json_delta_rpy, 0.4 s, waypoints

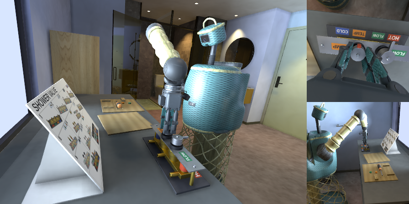R 666 255 115, 0 0 -100, 44 90 0, 36. Base. Camera 1075 663 364, -60 -76 -25, -80 60 9

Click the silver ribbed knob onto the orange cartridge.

{"arm": {"position": {"x": -0.9, "y": 0.2, "z": -16.9}, "rotation": {"roll": -0.2, "pitch": 0.3, "yaw": 0.1}, "grip": 0.24}}
